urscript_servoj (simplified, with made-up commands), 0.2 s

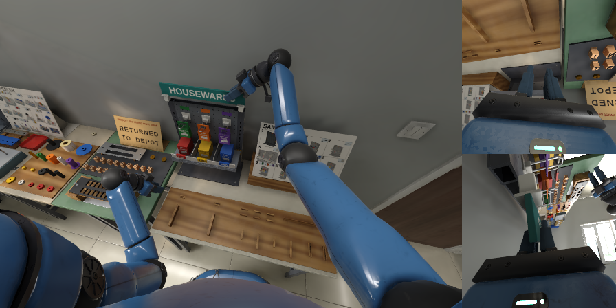R joints -11 62 60 46 -98 -54, 720 64 519, 10 74 -66, -99 14 0, 12. L joints 34 2 115 23 -105 -57, 452 359 216, 35 -23 -91, 53 85 0, 24. Torso joints 793. Base. Camera 106 6 925, 62 5 -78, 8 -100 0
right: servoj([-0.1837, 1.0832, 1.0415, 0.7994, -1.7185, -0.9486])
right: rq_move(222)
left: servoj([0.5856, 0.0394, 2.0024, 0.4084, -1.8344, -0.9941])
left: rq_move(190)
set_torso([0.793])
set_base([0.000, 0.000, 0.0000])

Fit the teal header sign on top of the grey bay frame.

right: servoj([-0.1712, 1.1484, 0.8903, 0.8041, -1.6626, -1.0227])
right: rq_move(255)
left: servoj([0.5869, 0.0388, 2.0037, 0.4093, -1.8356, -0.9948])
set_base([0.000, 0.000, -0.0003])
